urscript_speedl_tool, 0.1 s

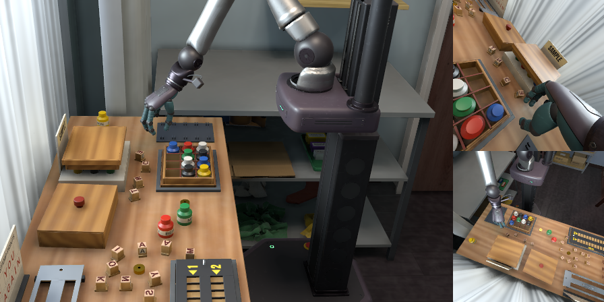R -170 805 1530, 0 100 -2, -86 -1 -52, 32, tips 15 23 124, 24 71 126, 6 71 126, -10 40 65, -21 39 60. Base. Camera 1693, 2 50 87, 100 -5 0

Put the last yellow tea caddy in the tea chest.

speedl(in_tool([-0.218, 0.101, 0.000, 0.06, -0.01, 0.35]), a=5)
rq_move(169)
set_thumb([0.000, 0.000, 0.000])
set_index([0.000, 0.000, 0.000])
set_middle([0.000, 0.000, 0.000])
set_ring([0.000, 0.000, 0.000])
set_little([0.000, 0.000, 0.000])
set_base([0.000, 0.000, 0.00])
